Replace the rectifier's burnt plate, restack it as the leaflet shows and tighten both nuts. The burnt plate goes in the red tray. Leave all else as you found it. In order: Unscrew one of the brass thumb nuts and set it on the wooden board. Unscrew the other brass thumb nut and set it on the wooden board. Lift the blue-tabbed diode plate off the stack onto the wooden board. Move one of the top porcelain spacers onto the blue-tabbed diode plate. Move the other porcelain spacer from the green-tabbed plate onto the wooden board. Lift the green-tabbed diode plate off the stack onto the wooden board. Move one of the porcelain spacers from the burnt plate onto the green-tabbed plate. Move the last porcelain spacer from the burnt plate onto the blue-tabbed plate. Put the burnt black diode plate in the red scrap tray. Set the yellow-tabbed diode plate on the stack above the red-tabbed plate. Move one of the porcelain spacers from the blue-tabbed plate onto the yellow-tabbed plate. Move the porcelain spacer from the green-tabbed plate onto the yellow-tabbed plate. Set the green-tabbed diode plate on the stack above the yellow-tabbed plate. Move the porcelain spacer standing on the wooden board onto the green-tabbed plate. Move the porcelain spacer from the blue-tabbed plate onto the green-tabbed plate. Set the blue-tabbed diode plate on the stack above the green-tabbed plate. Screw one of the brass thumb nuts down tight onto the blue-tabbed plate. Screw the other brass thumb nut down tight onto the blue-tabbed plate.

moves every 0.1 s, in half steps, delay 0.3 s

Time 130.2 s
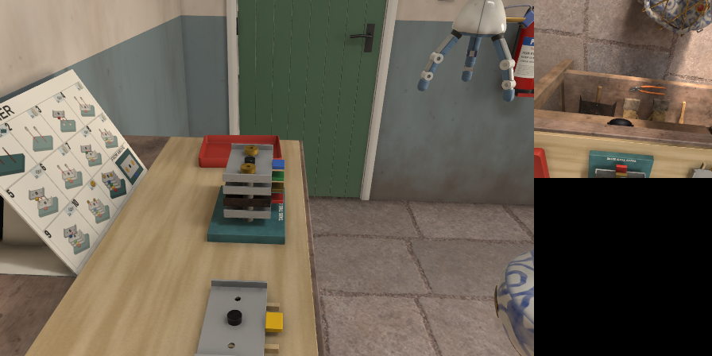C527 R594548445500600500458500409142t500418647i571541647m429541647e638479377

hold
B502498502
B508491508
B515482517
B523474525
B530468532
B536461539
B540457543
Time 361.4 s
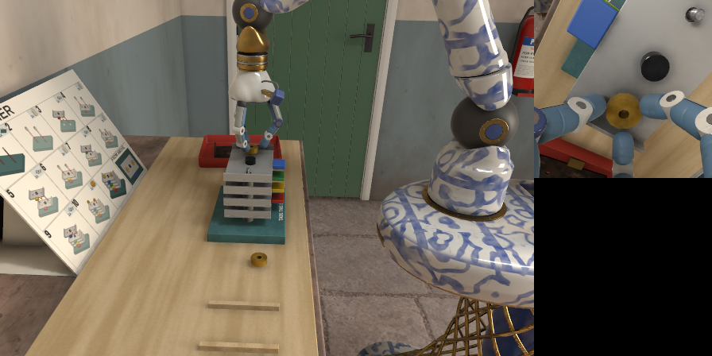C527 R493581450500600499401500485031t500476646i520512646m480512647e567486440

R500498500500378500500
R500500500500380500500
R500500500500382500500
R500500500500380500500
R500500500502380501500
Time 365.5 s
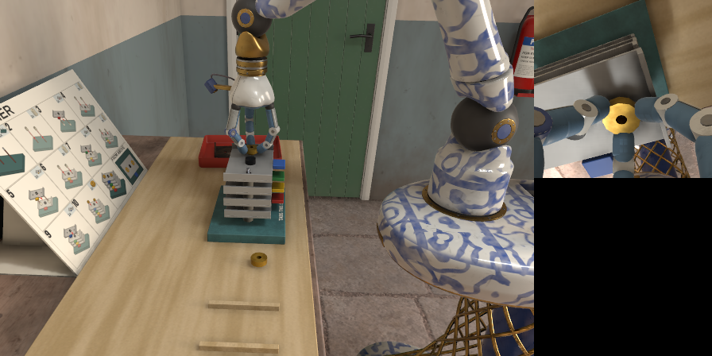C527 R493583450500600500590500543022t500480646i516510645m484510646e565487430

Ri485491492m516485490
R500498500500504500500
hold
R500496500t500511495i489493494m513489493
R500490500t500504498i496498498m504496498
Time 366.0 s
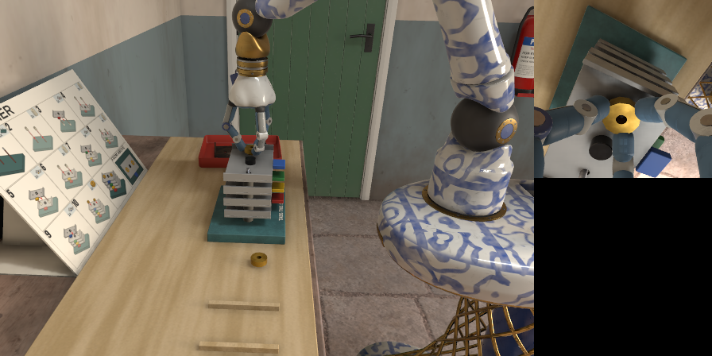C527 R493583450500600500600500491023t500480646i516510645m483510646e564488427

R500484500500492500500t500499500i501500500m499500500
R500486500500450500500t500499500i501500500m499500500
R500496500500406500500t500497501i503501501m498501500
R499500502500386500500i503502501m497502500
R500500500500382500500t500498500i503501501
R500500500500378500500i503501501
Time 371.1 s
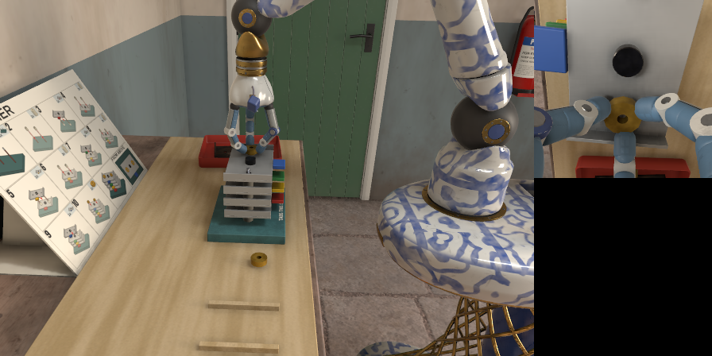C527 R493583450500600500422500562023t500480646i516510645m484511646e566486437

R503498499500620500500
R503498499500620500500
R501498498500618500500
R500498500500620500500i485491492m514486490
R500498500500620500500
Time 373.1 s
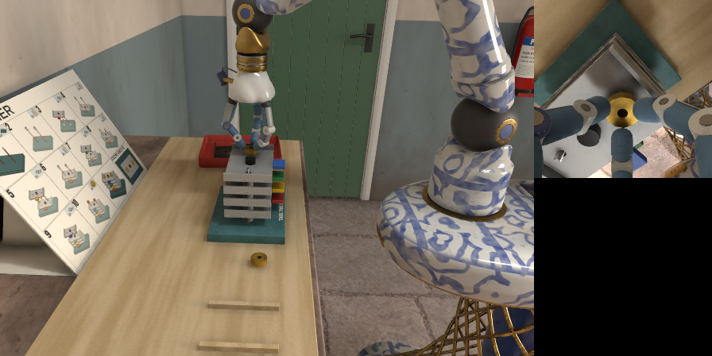C527 R493581450500600500588500548024t500479645i516510645m483510645e565487429

R500500500500380500500i502501501
R502498501500380500500
R500498500500382500500
R500500500500380500500
R500500500500380500500
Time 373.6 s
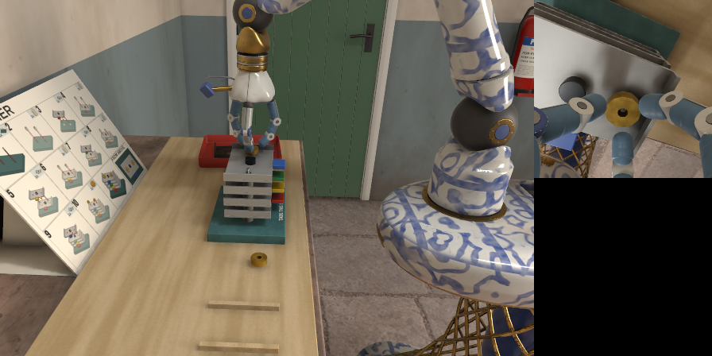C527 R493581450499600500496500600030t500477646i520512646m480511646e567486434

R500500500500380500500
R500500500500378500500
R500500500502380501500
R500498500502380501500
R500498500501380498500
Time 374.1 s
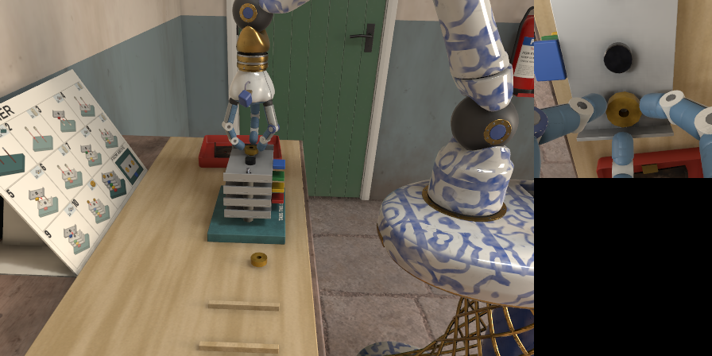C527 R493581450500600499408500540030t500477646i520512646m480511646e567486438

R499500502501380498500
R499500502500380500500
R500500500500382500500
R501500498500380500500
R500500500500380500500
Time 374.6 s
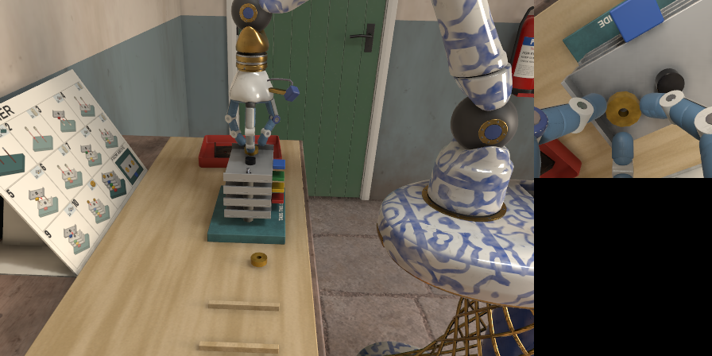C527 R493581450500600500424500435030t500477646i520512646m480511646e567486441

R502500501500378500500
R502500501502382501500
R500500500502380501500
R500498500501380498500
R500498500501388498500
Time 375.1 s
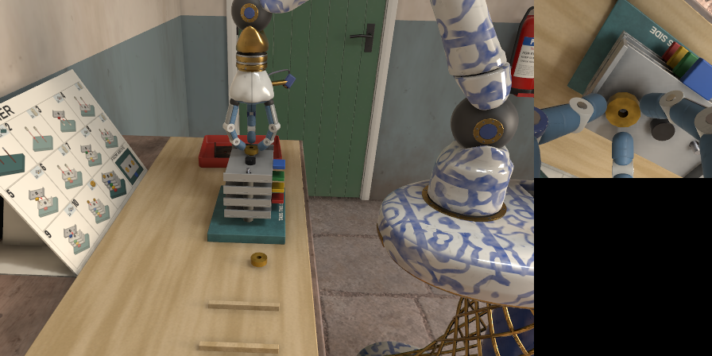C527 R493581450500600500526500404030t500477646i520512646m480511646e568486445

R500500500500430500500
hold
R500500500500496500500
hold
hold
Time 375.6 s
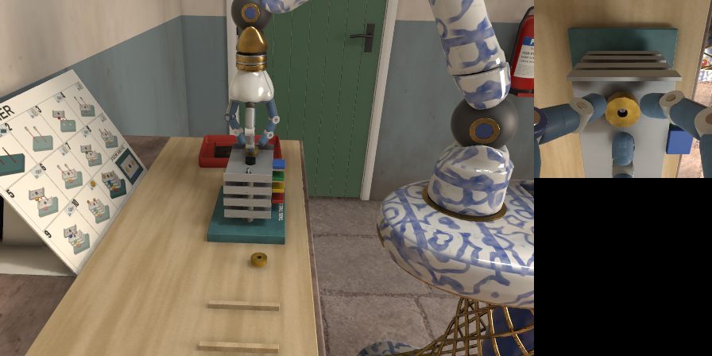C527 R493581450500600500586500448030t500477646i520512646m480511646e568486447

R500508500t500502500i498499500m501499500
R500514500500508500500t500504500i496498500m503498500
R500510500500550500500t500504500i496498500
R500502500499596502500t500499500i496497500m503498500
R500500500499618502500t500504499i494497498m505497498
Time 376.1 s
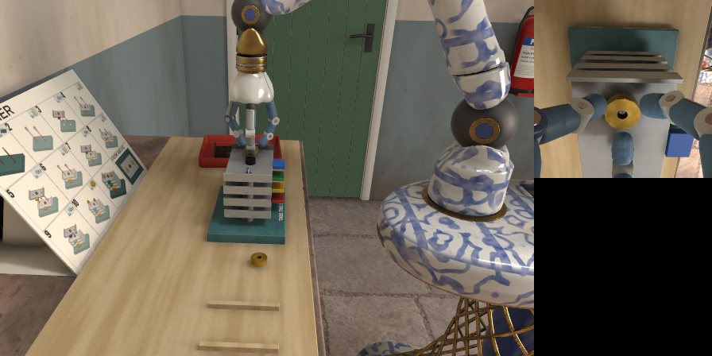C527 R493582450501600500585500447027t500478646i519511647m481511646e567487447

R500500500500620500500t500512494i485492491m514490492
R500500500500620500500t500520490i477488485m523485485
R500500500500622500500t500521489i475487483m525483483
R502498501498620499500
R501498503498620499500i477487485m524484484
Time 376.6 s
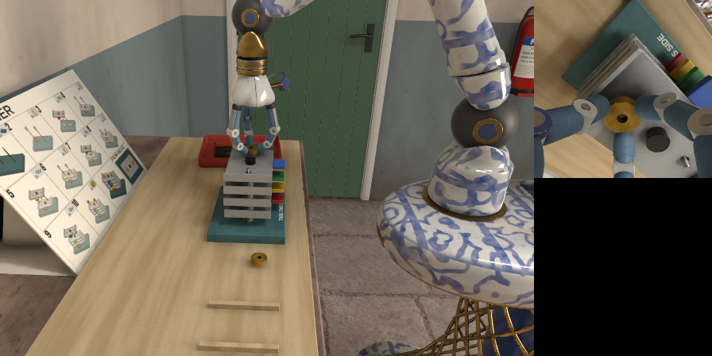C527 R493583450500600500500500400023t500480646i516509646m483511646e567486444

R501500503500620500500m524483484
R501506503500620500500t500514493i480487487m520487487
R502506501498622499500t500514492i479487486m521487486
R502506501498620499500
R502506501498618499500
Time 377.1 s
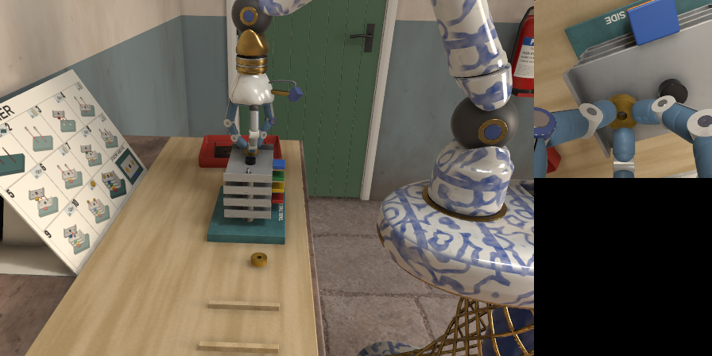C527 R493582450500600500410500456016t500485644i513509644m486509645e567486440

R502506501500620500500
R502506501500622500500
R503506499498620499500
R503506499498620499500
R503506499498620499500
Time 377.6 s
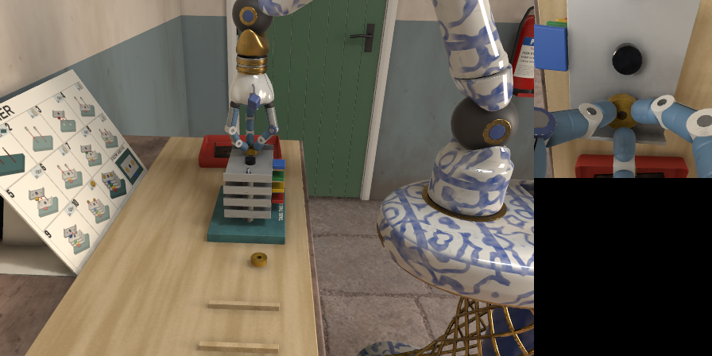C527 R493582450499600500415499553016t500485644i513508645m486509645e566486437

R503506499500620500500
R501506498500618500500
R501506498498620499500
R500506500498620499500
R500506500500620500500e494506474
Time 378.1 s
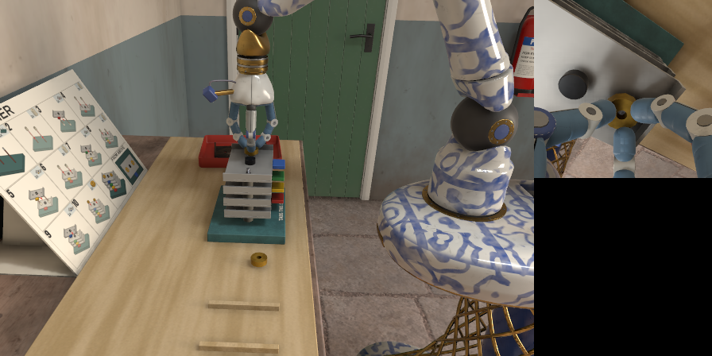C527 R493582451499600500511500599016t500485644i514508645m486509644e566487433

R498506499500620500500
R498506499500620500500
R499506502500612500500
R499506502500572500500
R499506502500528500500
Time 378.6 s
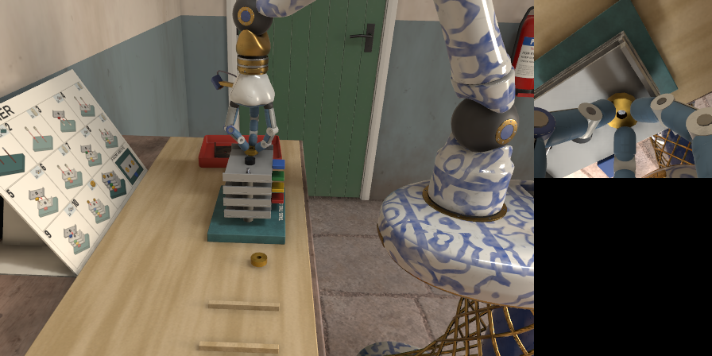C527 R493582450500600500597500523016t500485644i514507645m488510644e564488427

hold
R499500502500496500500
hold
hold
hold
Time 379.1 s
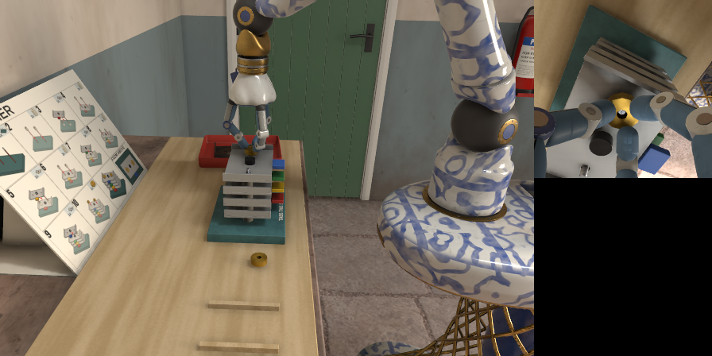C527 R493582450499600501600501493016t500485644i515506645m488511644e564488425

hold
R499496502t500513493i479490487m517486487
R498492503498492499500t500505497i489496494m508492494
R498492503498450499500t500495501i501503500m496499500
R499492502500406500500t500490503i507506502m490502502
R500494500502384501500t500489503i510506502m491503502
R500500500500380500500i508504502m493503502
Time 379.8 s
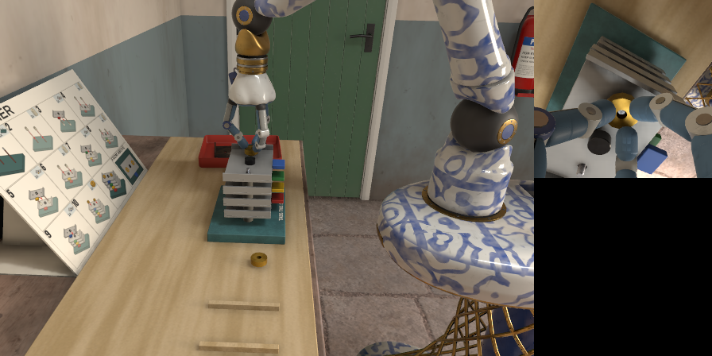C527 R493582450500600500600500508016t500485644i513507644m486510645e564488426

R500500500500380500500i503502501
R500500500500380500500t500499500m500501500
R502500501500380500500t500501500
R500500500500390500500t500501500
R500506500500430500500
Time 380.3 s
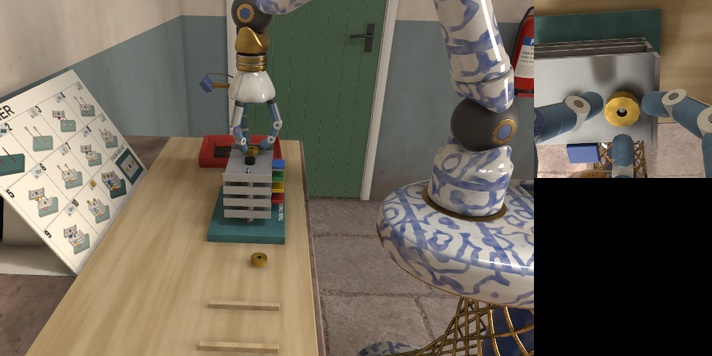C527 R493581450500600500537500593036t500474647i522513647m478513647e566487431

R500510500
R500512500500496500500
R500510500
R500506500
hold
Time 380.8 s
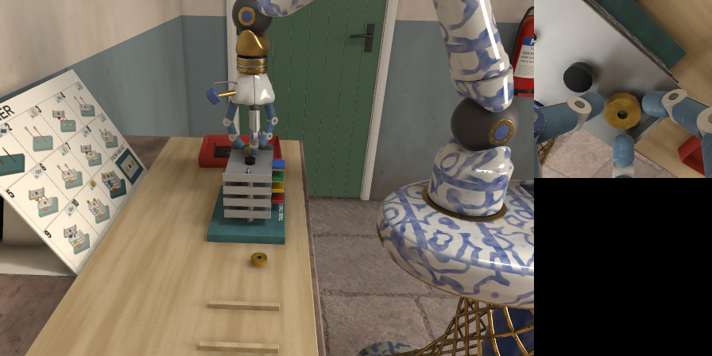C527 R493583450500600500485500599035t500475647i522513647m478513647e565487433

hold
R500500500t500503500i497498500m502498500
R500502500t500505500i495497500m504497500
Rt500505500m504497500
Rt500505500i495497500m504497500
Rt500500499i495497500m504497500
Rt500506498i492496497m507496497
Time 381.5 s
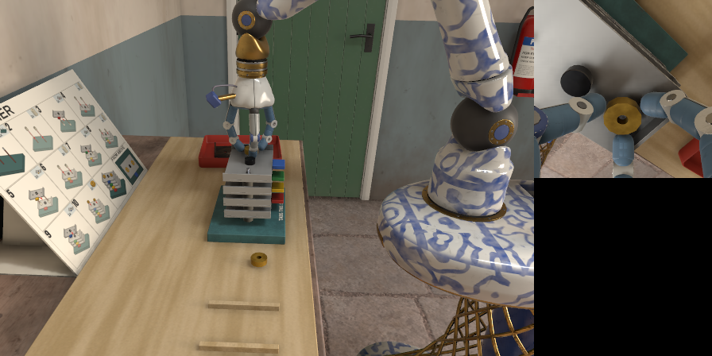C527 R493584450500600500485500599028t500478647i519511647m480511647e565487433

Rt500515492i481489488m519490489
R500502500500504500500t500524487i471484479m528484480
R500500500500522500500t500525486i470482477m530483478
R500498500500540500500m529483479
R500498500500550500500i470483478
R499498502500552500500i468485478m526483481
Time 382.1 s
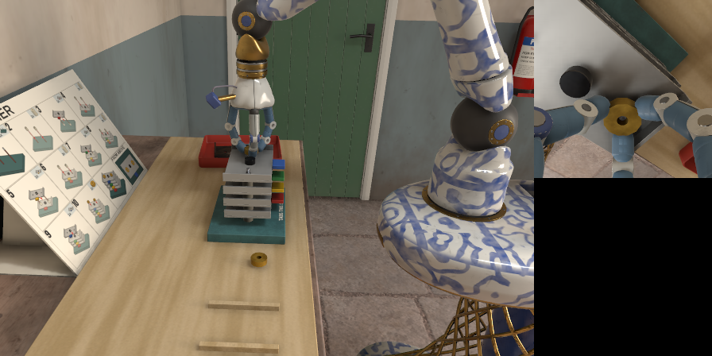C527 R493584450500600500486500599022t500480646i516510647m483510646e565487433

R497498501500552500500i466487477
R496498502500550500500i465489477m522480482
R499500502500500500500
Ri465491477m521477481
hold
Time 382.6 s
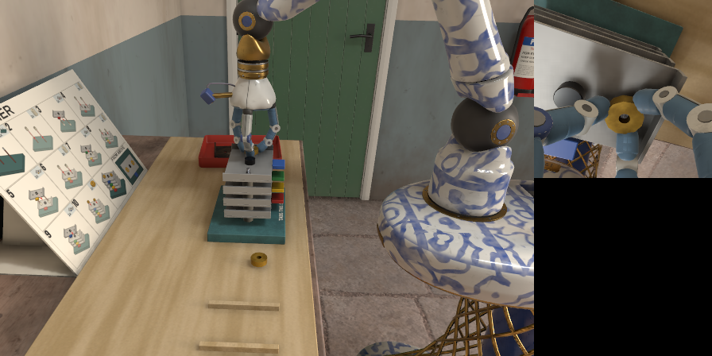C527 R493584450500600500532500595022t500481646i520505647m488512645e565487431

Ri467491479m524477480
hold
Rt500523487i468490479m525479480
Rt500511495i484495493m512489493
R504498501t500499500i499500500m500500501
Ri501501500m499500500
Rt500499500m498500500
R503492499t500499499i500501499m498501499
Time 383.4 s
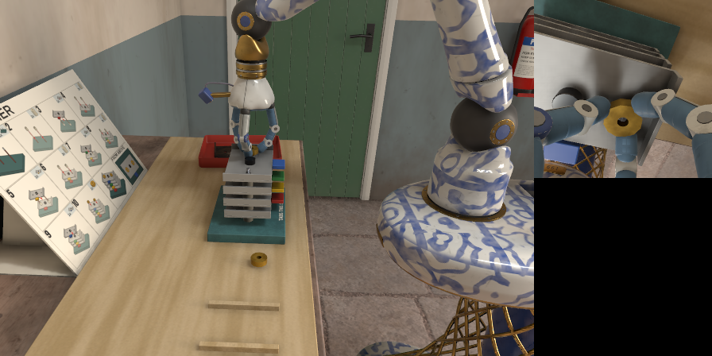C527 R493584450500600500528500596024t500479646i519506646m485512646e565487432

R503480499t500498499i501502499m497501499
R503468485500498500500t500491500i507507499m491504500
R504458462500494500500t500490501i508509500m490504501
R507460437500490500500t500493501i506507501m492502501
R510470415500488500500
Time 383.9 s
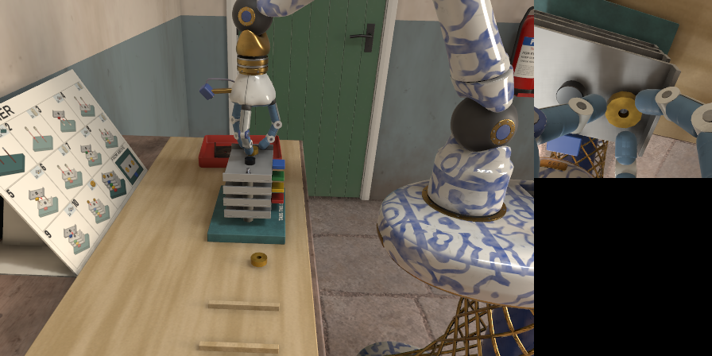C527 R494580449500600500527500596033t500475646i522509646m481514646e567486431

R511486401500488500500m498500500
R510498396500490500500
R511512399498488499500
R510528403498488499500
R510548410498488499500
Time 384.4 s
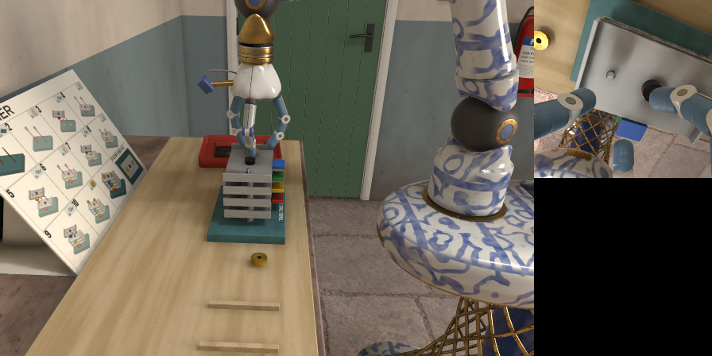C527 R496574426500600501518499598048t500468647i528516647m473516646e573484427

R508564421500488500500
R506578438499488502500
R505588453497488501500
R505592467497488501500
R502588482499490502500
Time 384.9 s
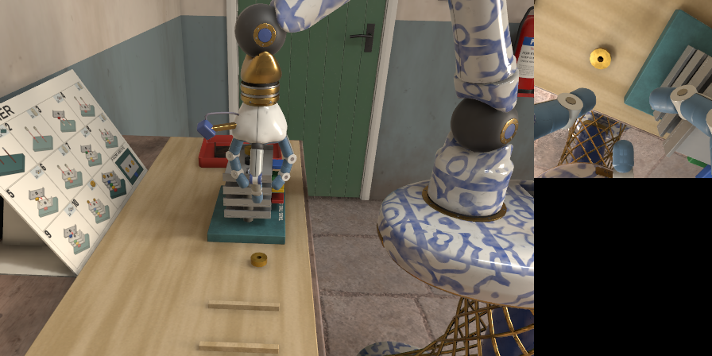C527 R498588404500600501506499600048t500468647i528516647m473516646e568487419

R501570491500492500500
R501546496500494500500
R500524500
hold
hold
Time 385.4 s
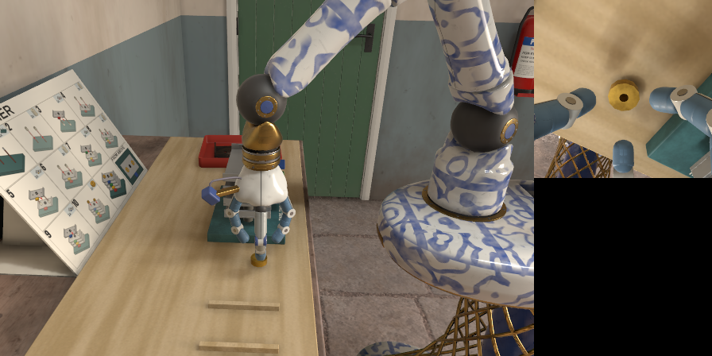C527 R499609399501600501498499600048t500468647i528516647m473516646e559494414

hold
hold
R499510502t500503500i497499500m502498500
R497520501t500505500i495498500m504497500
R497524501t500505500
R500522500t500505500i496498500m504498500
